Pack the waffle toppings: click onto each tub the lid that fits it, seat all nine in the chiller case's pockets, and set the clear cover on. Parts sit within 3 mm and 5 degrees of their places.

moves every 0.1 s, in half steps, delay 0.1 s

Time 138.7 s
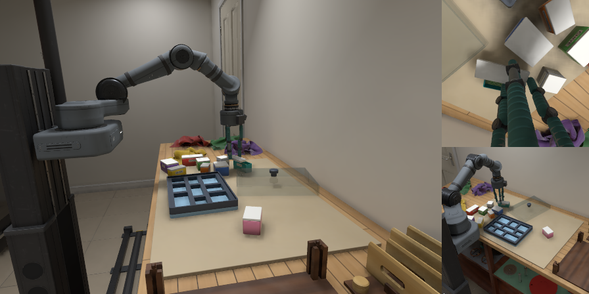C514 R511580539500600500400500494042e463476524

hold
hold
hold
R500500498
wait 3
R510500512
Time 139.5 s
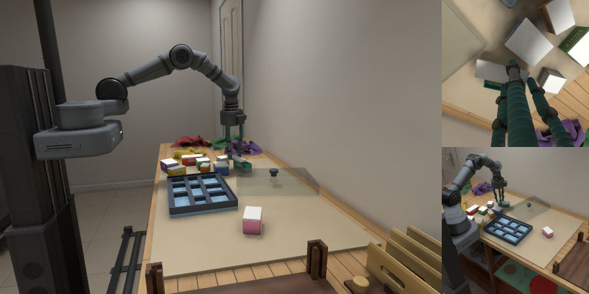C514 R511580539500600500400500494042e463476523

R520500524
R527502537
R531504543500502500500
R525514533
R516524516
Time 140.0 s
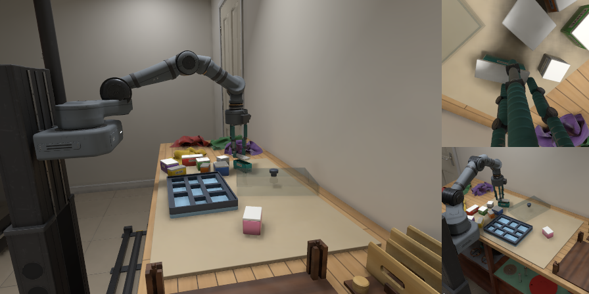C514 R518581548499600499400499495042e469483527

R506522506
R502514502502500498500
R500512500
R500510500
R500506500
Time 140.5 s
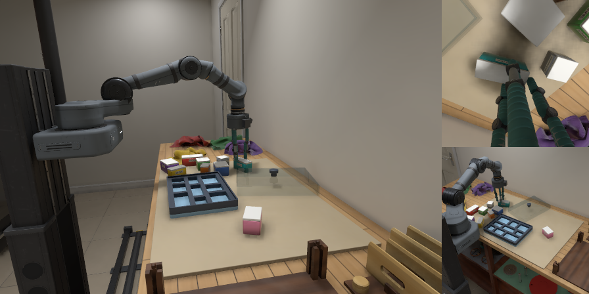C514 R519586549500600500400500495042e469486528

hold
hold
R500510500
R500516500
R500522500
R500528500
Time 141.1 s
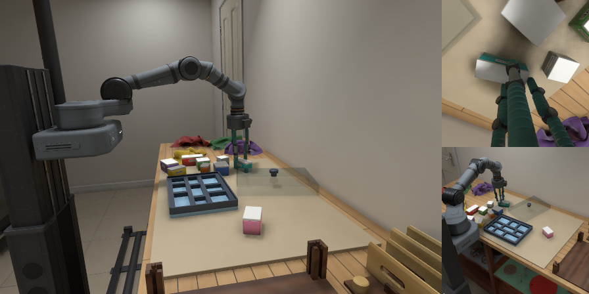C514 R519586549501600500400501495042e470487528

R500534500
R500540500
hold
hold
R500524500500500504490
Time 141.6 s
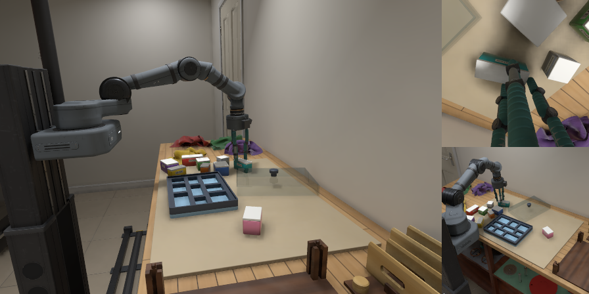C514 R519586549502600500400502495042e470488528

R498504498
R494470492500502502500
R486434482500506502500
R471420459500510500500
R457434433500510500500
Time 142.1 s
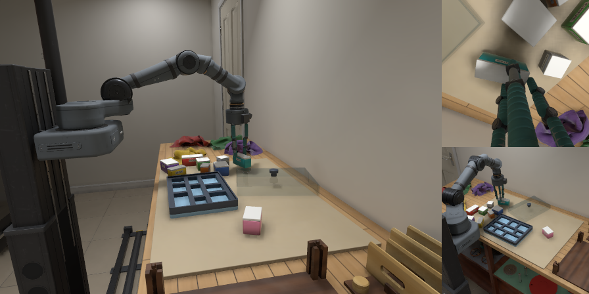C514 R517577546501600500400501498042e467481527

R450454419498512502500
R446470413498512504500e455452459
R444482409498512502500e453458457
R440488407498512502500
R440494407498512502500
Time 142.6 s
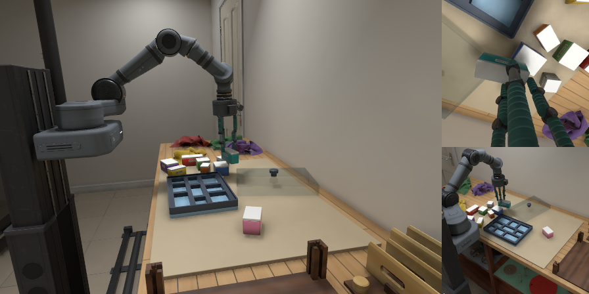C514 R503567524501600501400501510042e454464515

R444500407498512502500
R442502407498512502500
R442504407498510502500
R442506407498510502500
R444510409498512502500
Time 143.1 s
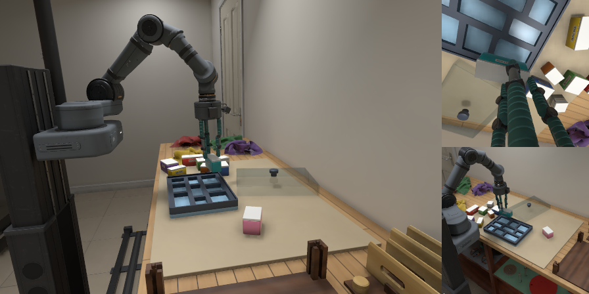C514 R487567498501600501402501520042e443455502

R448516415498512502500
R452522423498510502500
R467524447498508502500
R483524472
R494516488498502500500
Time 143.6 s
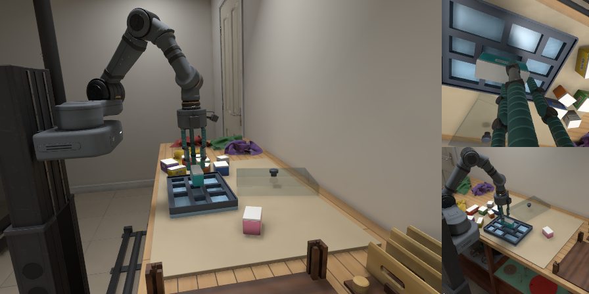C514 R475573479500600500404500529042e439452491

R498506496
hold
hold
hold
R504512500
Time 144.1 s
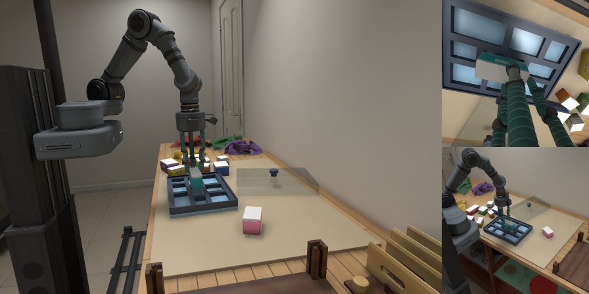C514 R475574478500600500404500530042e440453490

R506522500502502498500
R506524498
R502522498
R500520500e502518498
R500520502e500518500
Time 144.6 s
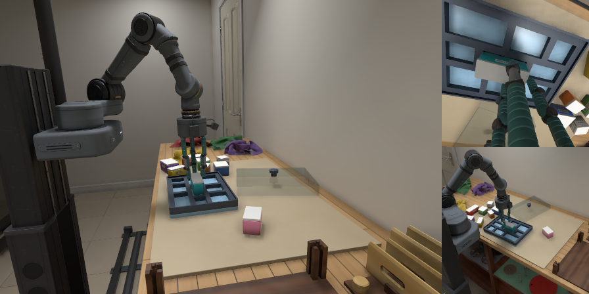C514 R476580478501600501405501531042e443456488

R500518502e504512500
R500516500e508508498
R500510500
R500506498
hold
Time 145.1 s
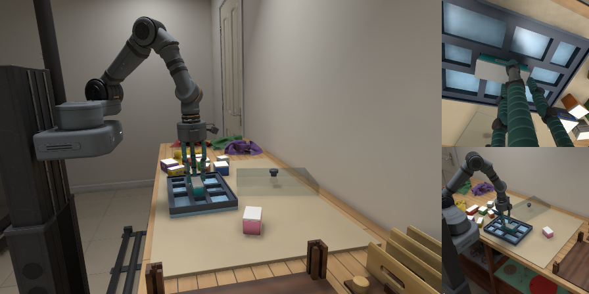C514 R476583478501600500405501530042e444459488

hold
R500504498500500500510
R500502498500500500509
R500500500
hold
hold
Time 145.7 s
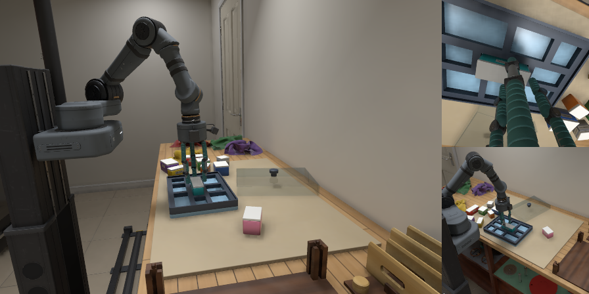C514 R476583478501600500405501531051e444459488

hold
hold
hold
R500486500500502500500
R496470506500504500503
R483464528500512500500
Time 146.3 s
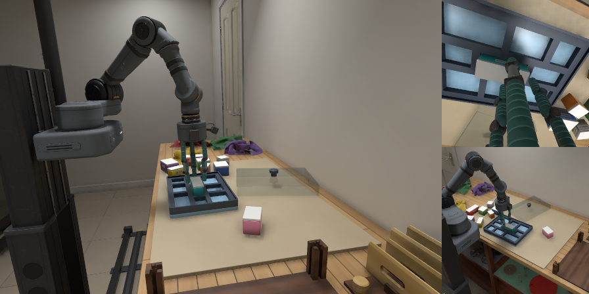C514 R476581478502600500405502531051e442457489

R471466551502520500505
R461474573502524502500
R452484587500526502503
R450492591500528502500
R450498591500528500503
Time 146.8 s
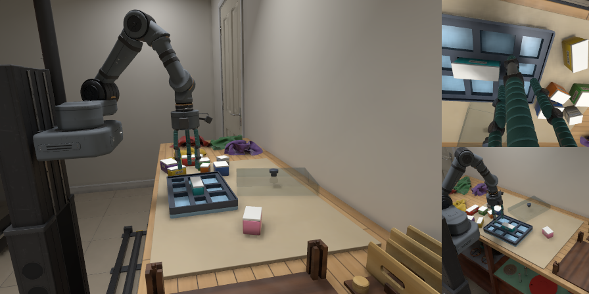C514 R466574496501600500413501550060e431451501

R450502589502528500500
R450504589502528502503
R452510585502528502500
R458516577502526502500
R471520551502518502500
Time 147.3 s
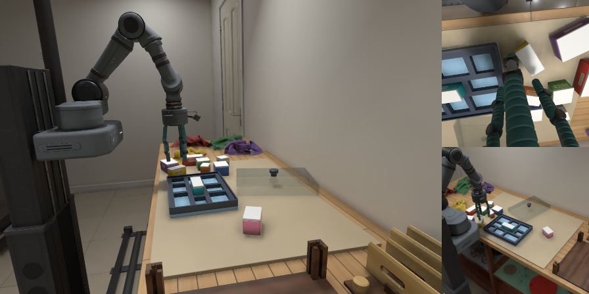C514 R452575520500600500429501571066e422451515

R483520528502512500500
R494512512
R498504504e498506502
R500500500500500500500
R500500500
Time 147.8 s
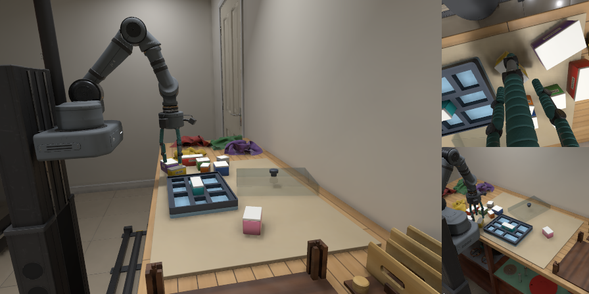C514 R449579526500600500435500576066e421453517

hold
hold
R502514502
R502528502500502502500
R502534502
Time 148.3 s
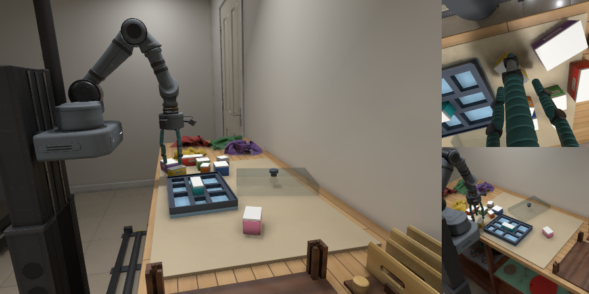C514 R449582526500600500436500576066e424455518

R502530502500500500481
R498518502
R498506500
hold
hold
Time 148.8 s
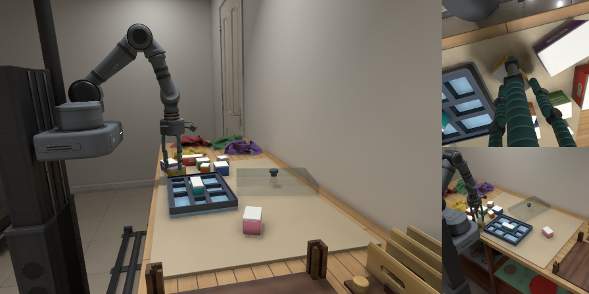C514 R449586526500600500435500576053e426458519

hold
R500484500500496500500
R500468498500488500493
R502456496500478500504
R504450492500470500500
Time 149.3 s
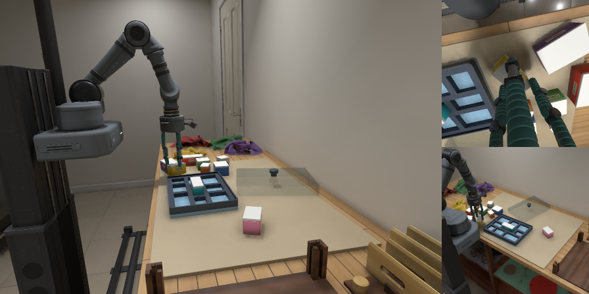C514 R449581526500600500431500572052e424455518

R508448486500464500500
R514452478500464500500
R521460470498464500500
R525468464498464502500
R529476461498464502500
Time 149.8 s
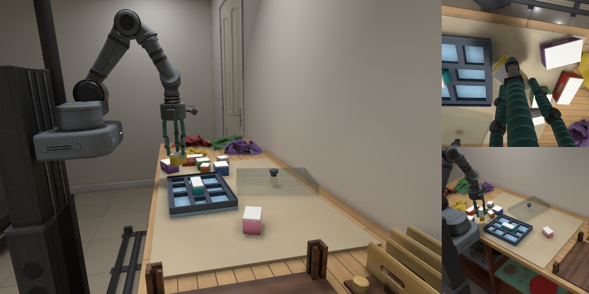C514 R454568519500600500409500542052e419446512

R531484457500464500500
R531492455500464500500
R531498453498464500500
R531502453498464500500
R531504455498464500500
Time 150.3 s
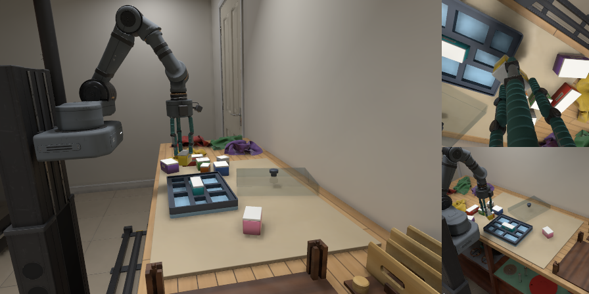C514 R461566508500600500401500513052e424446508

R531506455500464500500
R529508457500464500500
R523512466498470498500
R514516478498478498500
R508510490500488500500
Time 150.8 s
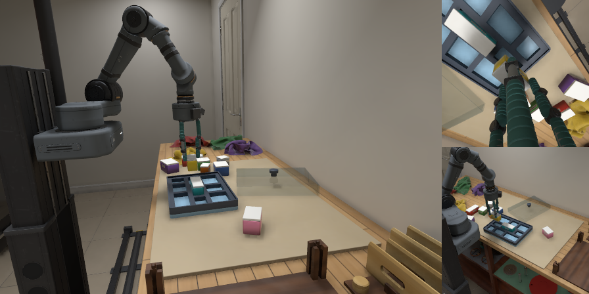C514 R469568497500600499402500482051e432447502

R504504496500496500500
hold
R498500500
hold
hold
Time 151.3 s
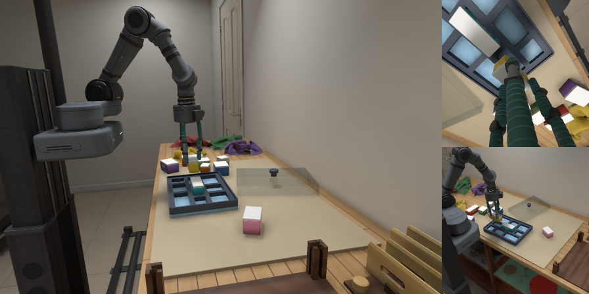C514 R469569496500600499402500478051e434448501

R500516500502500502500
R498534500
R500542500
R500542500500500500500
R498534500
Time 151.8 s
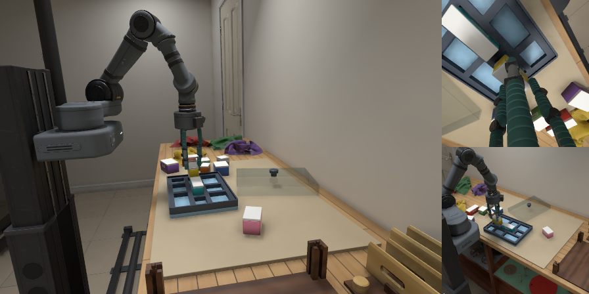C514 R469578496498600500402498478051e440453500

R500526500
R500522500
R500520500
R500512500
hold
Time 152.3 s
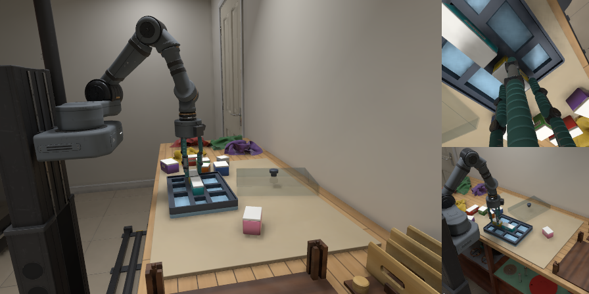C514 R469583496499600500402499478051e443456499

R500506500
hold
R500506500500500500510
R500502500500500500509
R500500500
R500498500
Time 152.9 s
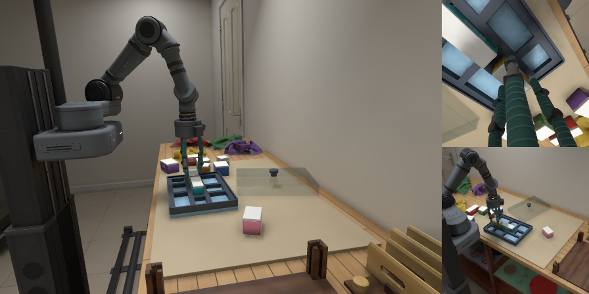C514 R469583496499600500402499478061e443457499

hold
hold
hold
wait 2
R500486500
R500470506500498500503
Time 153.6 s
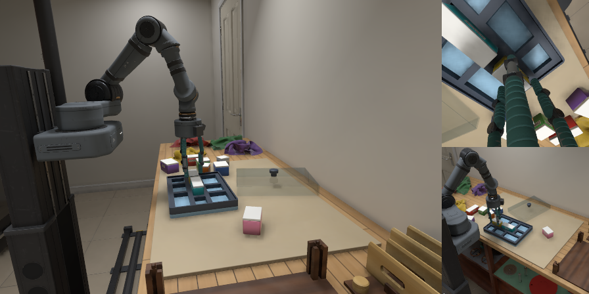C514 R469582496499600500402499478061e442456499

R503464532
R507466560500500500506
R508476586500498500500
R510486600500498500506
R510494606500498500500
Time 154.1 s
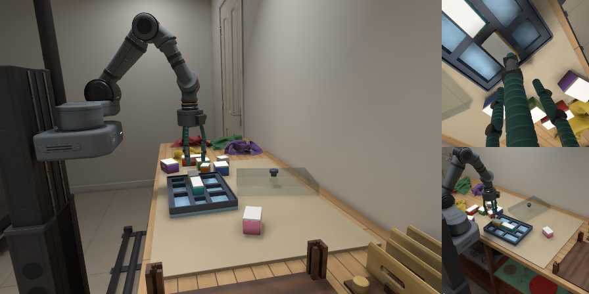C514 R470574511499600500403499477069e437452507

R510498606502498500506
R510500606
R510504606502498498504
R510510600
R508516590502498498500
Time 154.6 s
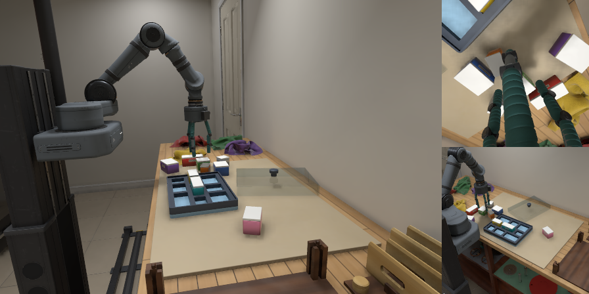C514 R473574540499600499403499475080e437456523

R509520562
R505520532
R504514512
hold
hold
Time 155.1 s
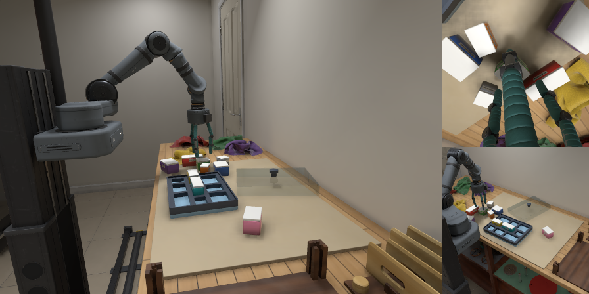C514 R474579552500600500403500474080e439462532

R500500500
hold
hold
R500514500
R502528502e504520506
R504532502
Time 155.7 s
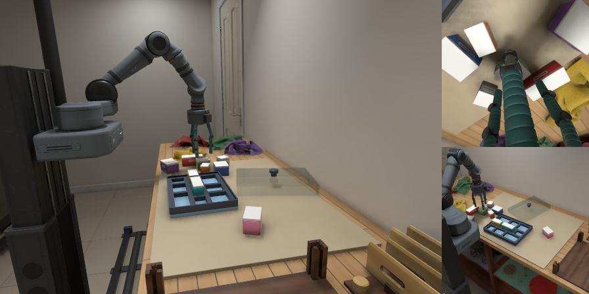C514 R474580552500600500403500474080e439463532

R500530502500500500482
R500520500
hold
hold
hold
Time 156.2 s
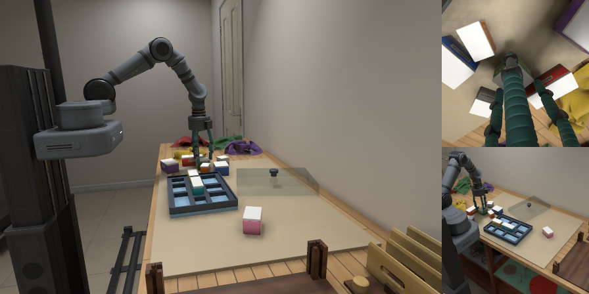C514 R475586552500600500403500474069e441467534

hold
R500500500500500500492
hold
hold
hold
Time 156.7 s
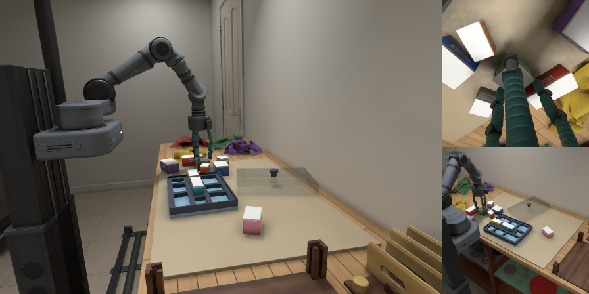C514 R475586552500600500403500474068e441467534

hold
R500484500
R500466498
R502442488
R504426476
R509424454
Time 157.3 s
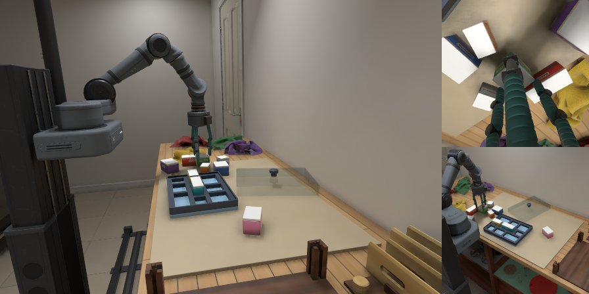C514 R475577551500600500403500474068e437460530

R513434430500502502500
R520452414
R522468404498502502500
R520484402
R520494400498502500500
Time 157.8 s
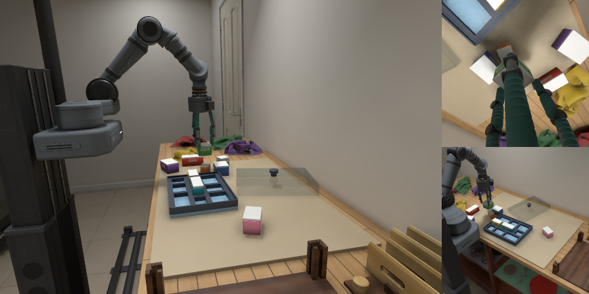C514 R479563532500600501403500475068e436451519

R520498398
R522498398
R522500398e515502450
R520502400
R518504400498502500500
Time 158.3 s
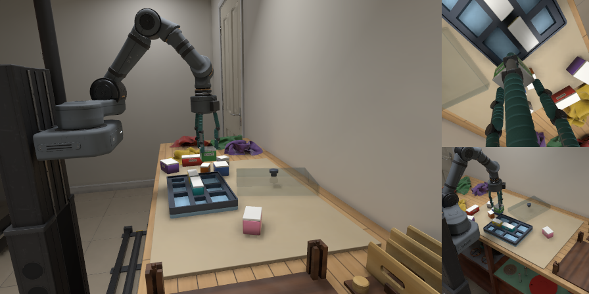C514 R485563502500600501403500476068e442450501

R522508400
R522516406
R518522420
R509524446498502500500
R505522474
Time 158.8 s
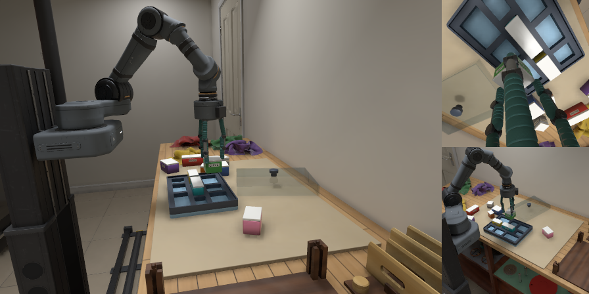C514 R491567478499600501403500477068e450453488

R502514492
R502506498
hold
hold
hold
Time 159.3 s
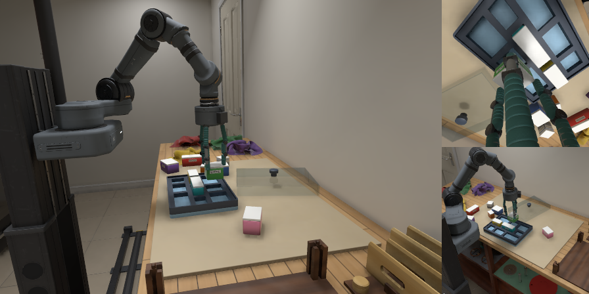C514 R491569476500600500403500478068e451454488

hold
R500516502
R500534502
R500542502502498498500
R500542502
R500534500
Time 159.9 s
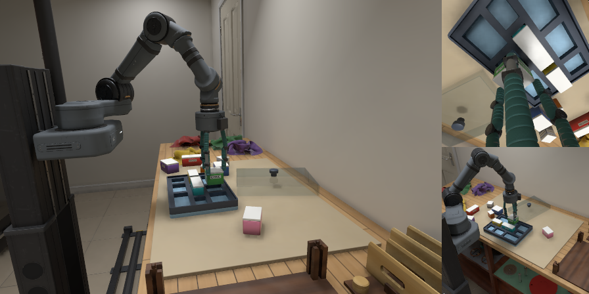C514 R491575476500600500403500477068e454457487

R500528500
R500522500
R500520500
R500512500
hold
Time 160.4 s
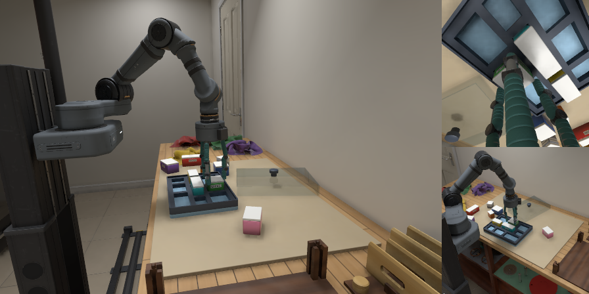C514 R491583476500600501403500477068e457462486

hold
R500502500500500500510
R500500500500500500507
R500498500
hold
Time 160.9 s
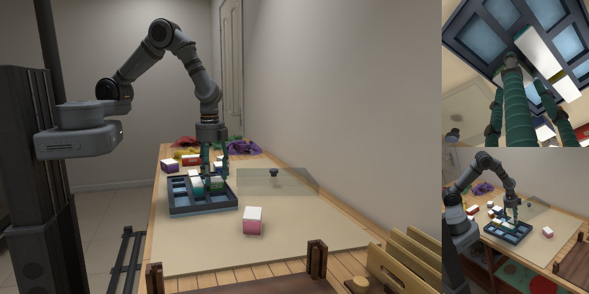C514 R491583476500600501403500477075e457462486

hold
hold
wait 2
R500486502500502500500
R500470506500504500500
R503460528500508500500
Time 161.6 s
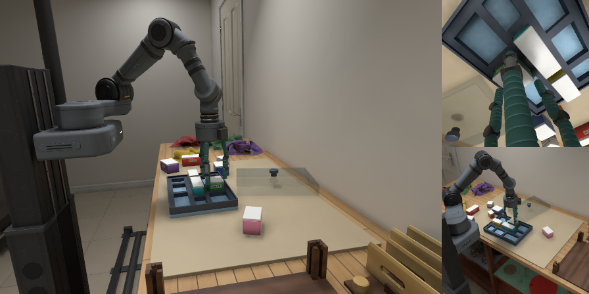C514 R491582476500600501403500478075e456461486

R505460556500516500500
R510468580500520500500
R512478596500522502497
R512486602500522502500
R512492602500522500500
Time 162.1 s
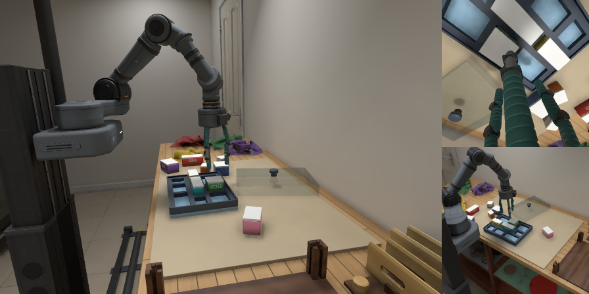C514 R493572495500600500400500494074e452456500

R512496600502522498500
R512496600502522498500e493516554
R512498602502522500500e497524556
R512500602502522500500
R514502602500522498497
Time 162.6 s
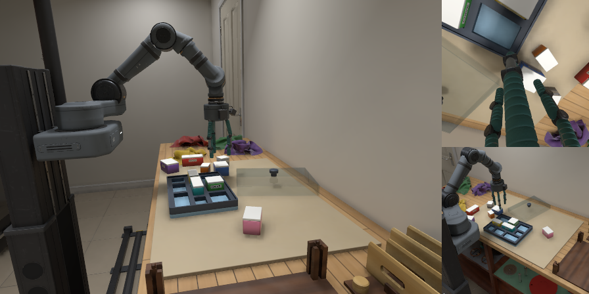C514 R496571521500600500401500514072e451460513

R514506600500522500500
R514508602502522500500
R514510598502522498500
R512516592502522498500
R508522582502520498500
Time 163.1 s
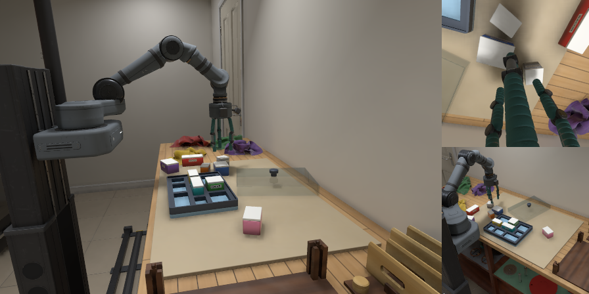C514 R499573548499600499406500534069e453468529

R507526556502514498500
R505524528502508500500
R504514508
R502504502
R500500500502500498500
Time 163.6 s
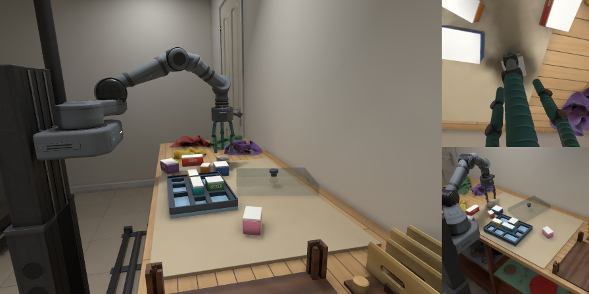C514 R501578561499600499411500545069e456477536

hold
R500500500
hold
R502504500
R502514500
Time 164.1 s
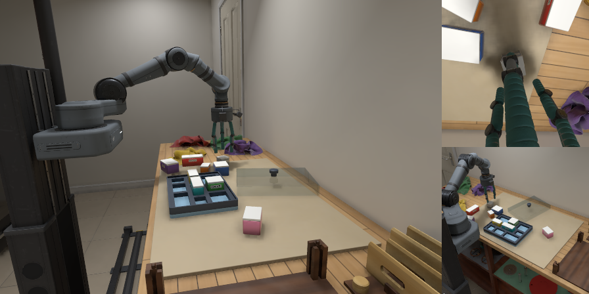C514 R501578562500600500411500545069e455476536

R502526500
R502534500
R500532500500500500479
R500520500
hold
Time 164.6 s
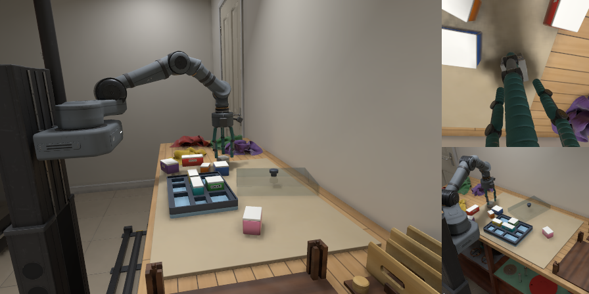C514 R501585561500600500411500545068e457481537

hold
hold
hold
R500484500500500500492
R498466498500502500500
